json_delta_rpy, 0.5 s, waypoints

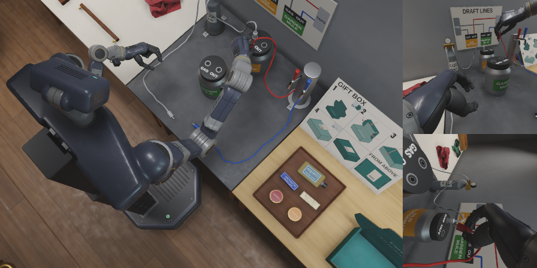R 644 -84 314, 77 -3 -63, 18 97 18, 10, tips 17 32 124, 23 59 124, 10 56 126, -10 43 56, -22 42 51. L 372 192 192, 22 -57 -79, -97 0 -26, 31, tips 15 -24 125, 24 -70 125, 6 -70 125, -10 -40 66, -22 -39 59. Base. Camera 89 -535 1556, 14 26 -96, 71 -70 -8

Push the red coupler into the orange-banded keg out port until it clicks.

{"right": {"position": {"x": 81.3, "y": 0.6, "z": -42.1}, "rotation": {"roll": -7.1, "pitch": -5.5, "yaw": 7.8}, "grip": 0.00, "thumb": {"thumb_x": 1.1, "thumb_y": 27.2, "thumb_z": -11.2}, "index": {"index_x": -1.7, "index_y": -11.1, "index_z": -4.2}, "middle": {"middle_x": -4.9, "middle_y": -14.0, "middle_z": -8.5}, "ring": {"ring_x": -0.5, "ring_y": -0.4, "ring_z": -0.5}, "little": {"little_x": 0.4, "little_y": 0.0, "little_z": 0.0}}, "left": {"position": {"x": 0.3, "y": -0.4, "z": -0.1}, "thumb": {"thumb_x": 0.3, "thumb_y": -0.8, "thumb_z": 0.0}, "index": {"index_x": -0.1, "index_y": 0.2, "index_z": -0.2}, "middle": {"middle_x": 0.0, "middle_y": -0.2, "middle_z": 0.1}, "ring": {"ring_x": 0.1, "ring_y": -0.5, "ring_z": 0.5}, "little": {"little_x": 0.3, "little_y": 0.1, "little_z": -0.1}}, "base": {"forward": 0.0, "left": -0.1, "turn_left": 0.0}}
